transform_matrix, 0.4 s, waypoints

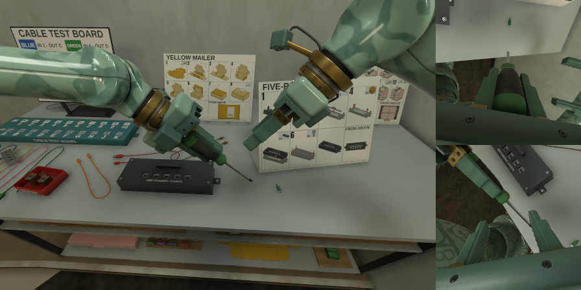R 419 -56 269, 0 57 -82, 90 -36 -25, 56. L 418 31 223, 3 -71 -71, -1 -71 71, 29. Base. Camera 175 4 466, 74 4 -68, 5 -100 0
right matrix: 0.442 0.897 0.001 0.419 0.738 -0.364 0.568 -0.056 0.510 -0.250 -0.823 0.269; gripper: 0.056
left matrix: 1.000 -0.012 0.027 0.418 0.011 -0.709 -0.705 0.031 0.028 0.705 -0.709 0.223; gripper: 0.029
base: 0.000 0.000 0.000

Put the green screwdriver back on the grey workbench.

right matrix: 0.005 1.000 0.001 0.419 0.752 -0.005 0.660 -0.023 0.660 -0.003 -0.752 0.241
left matrix: 1.000 -0.011 0.027 0.418 0.011 -0.709 -0.705 0.031 0.027 0.705 -0.709 0.220; gripper: 0.019
